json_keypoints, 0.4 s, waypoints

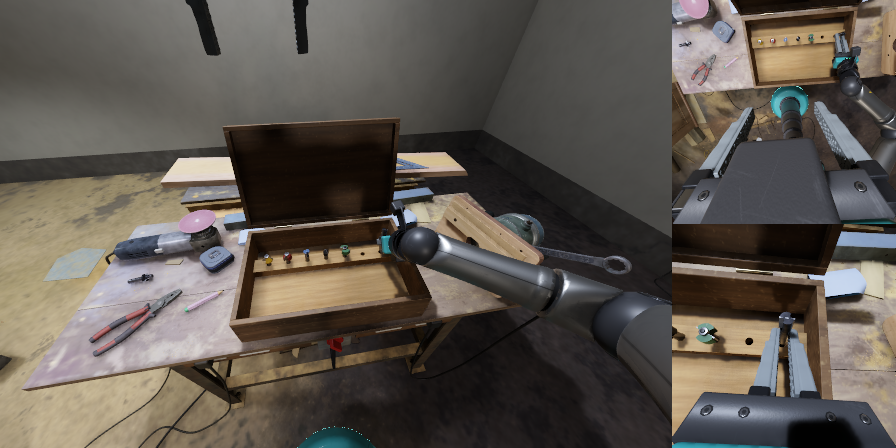R 499 -217 866, 71 -3 -71, -4 -100 0, 11. L 400 19 1317, 0 0 -100, 0 -100 0, 80. Camera 92 -13 1334, 73 -12 -68, -16 -99 0
{"right": {"points": [414.1, -213.7, 950.7, 499.4, -202.1, 865.7, 498.2, -232.6, 865.9]}, "left": {"points": [400.5, 18.9, 1437.4, 400.5, -31.1, 1317.4, 400.5, 68.9, 1317.4]}}

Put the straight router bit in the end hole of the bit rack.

{"right": {"points": [411.4, -213.9, 949.5, 496.6, -207.6, 864.6, 495.8, -227.6, 864.7]}, "left": {"points": [400.4, 18.9, 1437.5, 400.4, -31.0, 1317.5, 400.4, 69.0, 1317.5]}}
